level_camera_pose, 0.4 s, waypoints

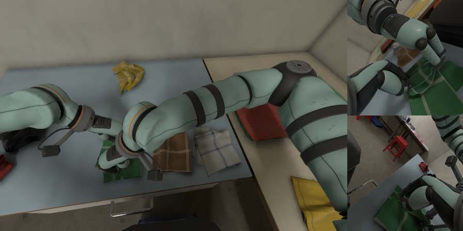R -134 400 103, -1 100 -1, -98 -1 -18, 0, tips 13 37 102, 17 49 105, 4 48 104. L -151 400 184, 2 100 0, -98 2 -18, 0, tips 12 -37 102, 17 -47 104, 3 -48 104. Base. Head -5 38. Camera 565, 2 82 57, 100 -3 0
R467600276499600499402499482000t500500500i500500500m500500500 L462600296502600500402502482000t500500500i500500500m500500500 B500500500 E500500

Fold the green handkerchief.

R464604275498600500402498481000t503523487i499480491m500492496 L459604295503600500402502481000t505476486i499519491m501509496 B500500499
